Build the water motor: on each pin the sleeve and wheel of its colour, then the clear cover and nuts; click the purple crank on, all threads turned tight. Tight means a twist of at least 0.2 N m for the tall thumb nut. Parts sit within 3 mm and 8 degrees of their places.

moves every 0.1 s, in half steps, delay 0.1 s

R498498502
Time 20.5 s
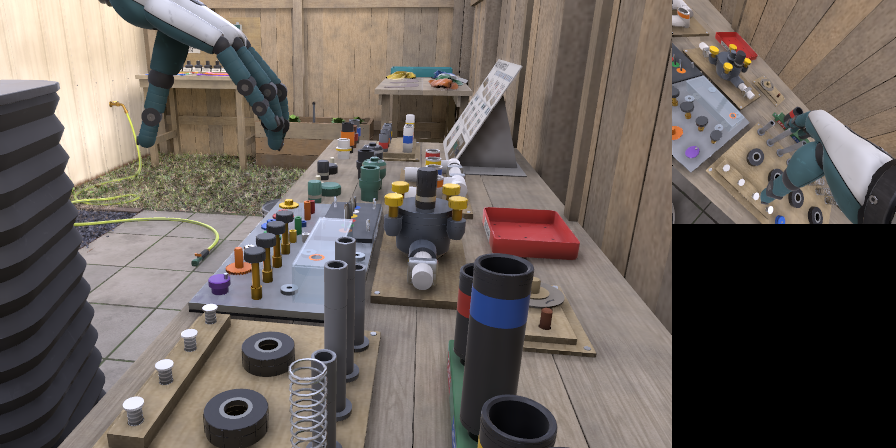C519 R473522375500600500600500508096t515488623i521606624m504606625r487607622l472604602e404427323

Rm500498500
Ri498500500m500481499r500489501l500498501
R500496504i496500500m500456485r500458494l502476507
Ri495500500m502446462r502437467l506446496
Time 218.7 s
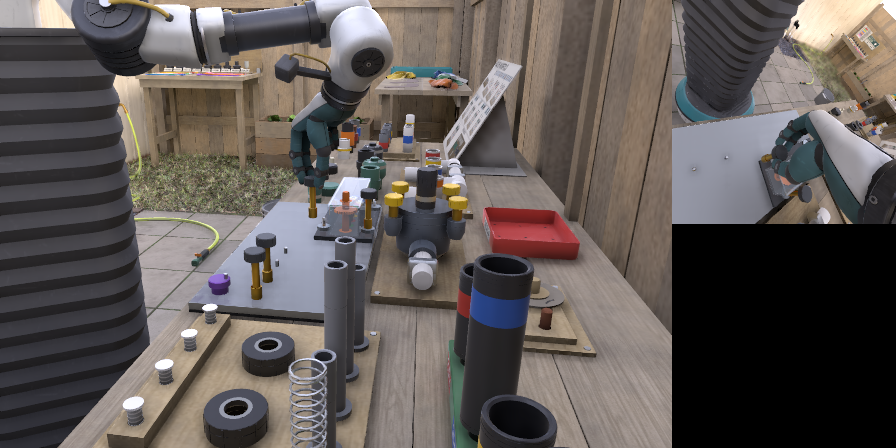C519 R494552455500600500445500584018t515530624i524563625m506563625r490543556l478541551e431498440

R506512530500498500500
R502510512
hold
hold
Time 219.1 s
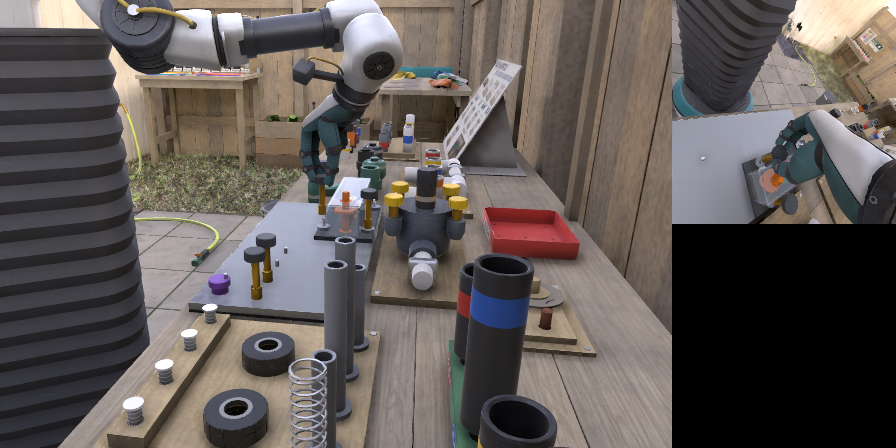C519 R497554462500600499443500582018t515530624i524563625m506563625r490543556l478541551e435499448

hold
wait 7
R497498499
R499502498
R500504500
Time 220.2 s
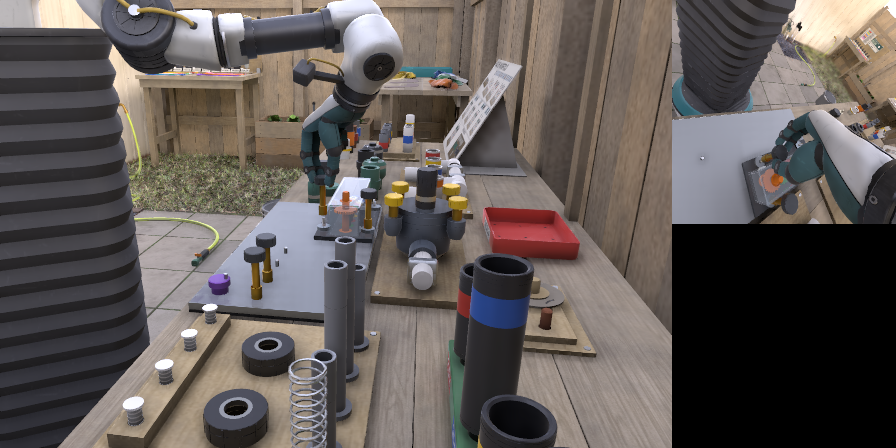C519 R497554462500600500443500582018t515530624i524563625m506563625r490543556l478541551e435499448

R499504503
R496504501
R496504501
R496506501
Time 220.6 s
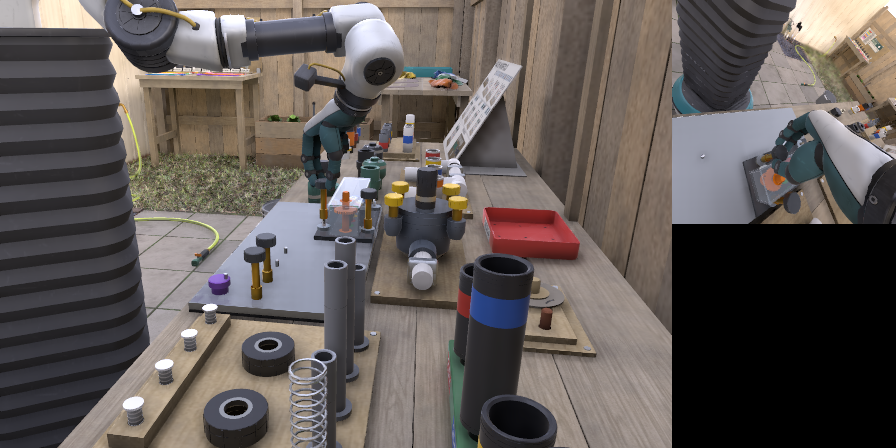C519 R497556462500600500443500582018t515530624i524563625m506563625r490543556l478542551e436498449

R496506501
R497504499
R497502499
hold
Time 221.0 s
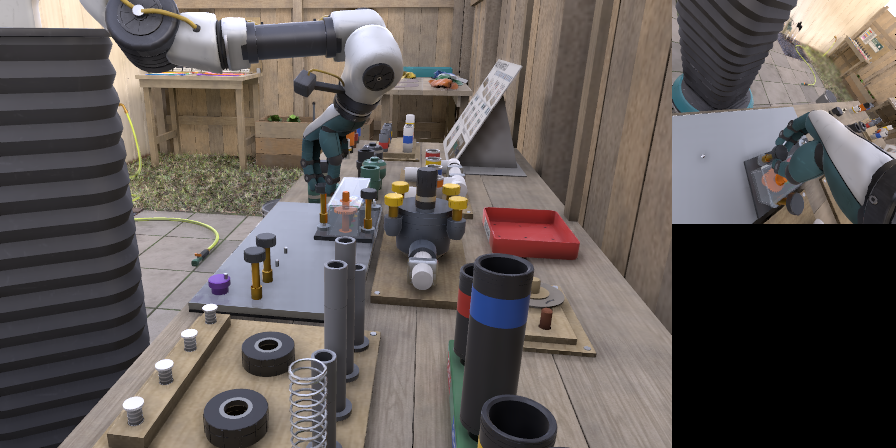C519 R497558462500600500443500582018t515530624i524563625m506563625r490543556l478541551e436498450

R496496499
hold
hold
R498496501500512500500
R501496502500528500500
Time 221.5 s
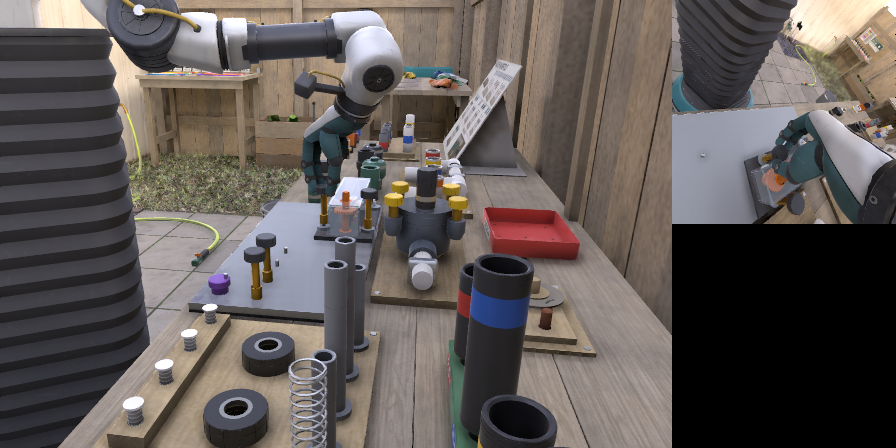C519 R497558462500600500443500582018t515530624i524563625m506563625r490543556l478541551e436498450

R501496502499560498500
R501496502499586498500
R499496503502584499500
R499496503502562499500t502510497i498493498m500495498
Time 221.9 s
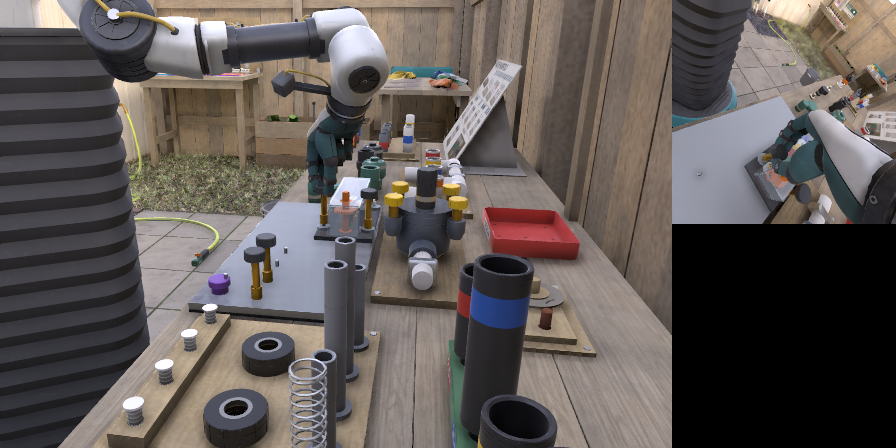C519 R497558462500600499475501597018t515530624i524564625m506563625r490543556l478541551e428502440

R499494503502534499500t501504499i499498499m500498499
Rt500499500i500501500m500501500
Rt500497500i500503500m500503500
Rt500496500i500504500m500504500
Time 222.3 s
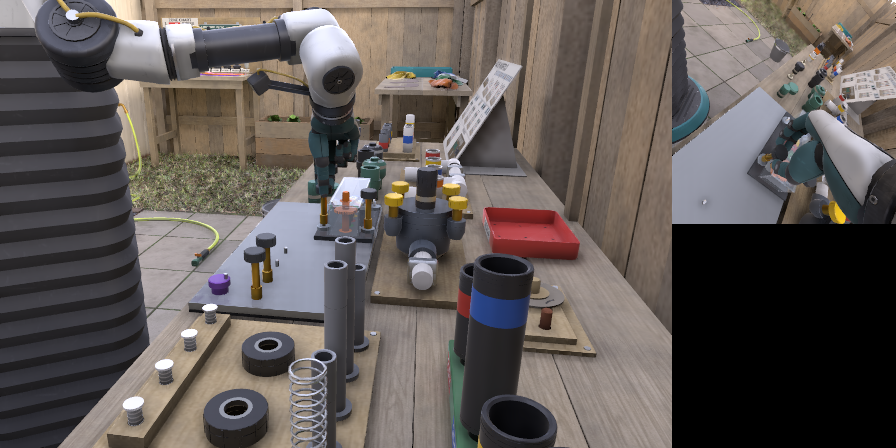C519 R497558462500600500504500600020t515529624i524565625m506564626r490543556l478541551e421503433

hold
Rt500499500m500503500r500499502l500499501
hold
R501496504r500498506l501498505
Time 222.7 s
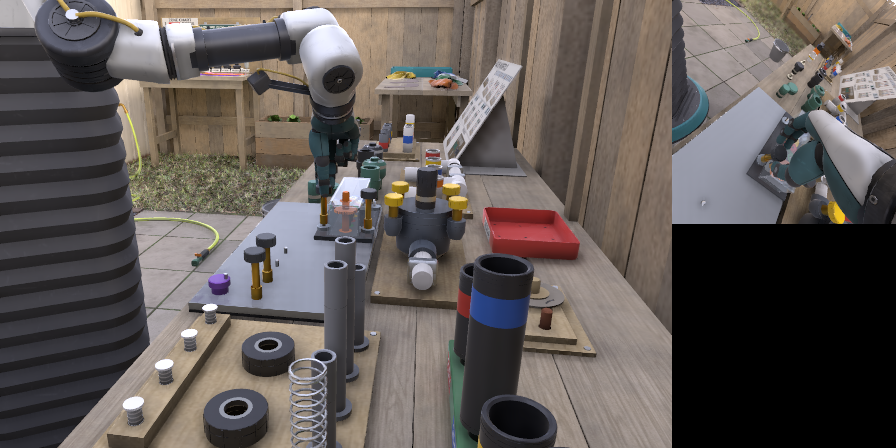C519 R497558462500600500504500600028t515525624i524568625m506568625r490543557l478541551e421503433

R514496516r500499504l500499504
R525498527
R507498525r500500502l500500502
R480496516t501502500
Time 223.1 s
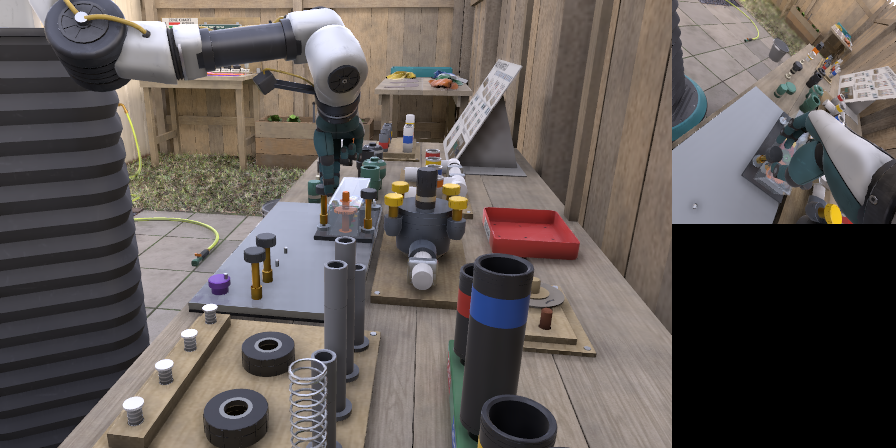C519 R500558464500600500504500600030t514523625i524568625m506569625r490541562l478540556e423503436

R458496507r500500502l501500502
R453498498t505505499r500500502
R457498475t510508499r500500502l500500502
R474496456500500500500t511512499l500500501
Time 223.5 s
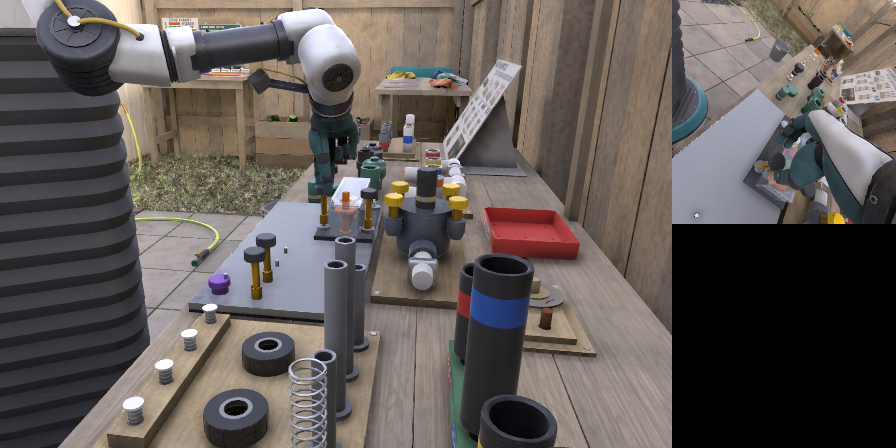C519 R496558465500600499503501600037t508517625i524568625m506569625r490541564l479539558e419504433

R506496457t504507499
R534498477t499500500
R552498490m500495499
R551498501t498497501m500490498
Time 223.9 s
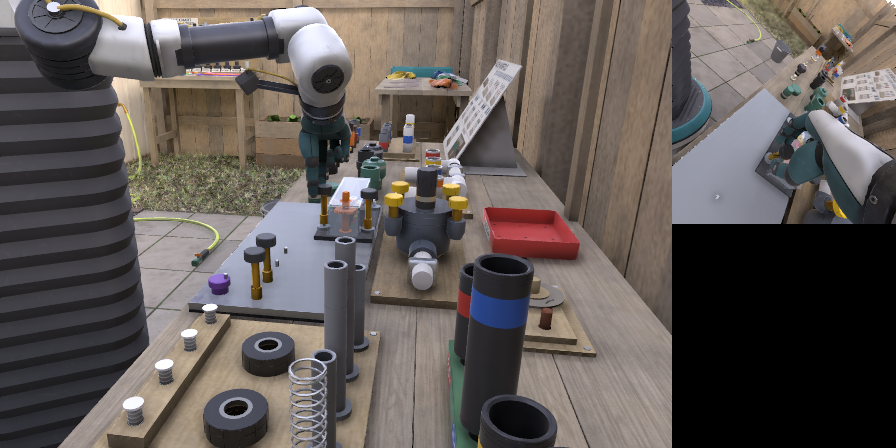C519 R495558459500600500503500600029t517528624i524568625m507576627r490541565l478539559e419502429

R534498524i498495499m500491497
R508498546i498491499m500498499
R480498545m500501501
R463496526i500499500m500502501r500499501
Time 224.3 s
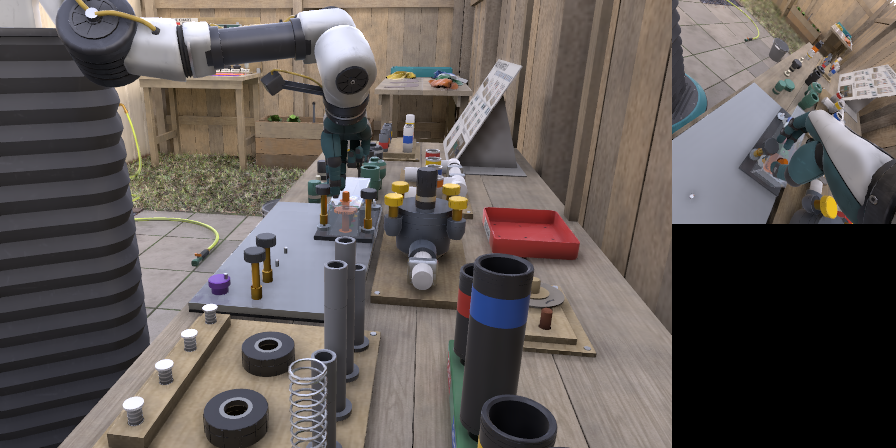C519 R502558463500600500503500600027t516525625i524569625m506566624r490541565l478539559e425502437

R454496508i500501500
R453496498t505504500m500501500
R462496477t509508499
R478496457t508511499
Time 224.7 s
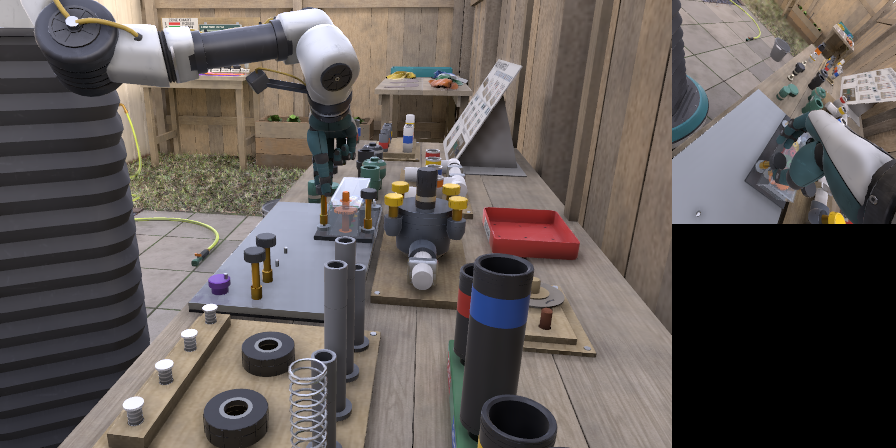C519 R495558465501600499503501600036t510517625i523568625m506568625r490540566l478539559e419504433

R508496457
R534498475t499500500
R552500490m499495499
R551500501t498498500m499490498
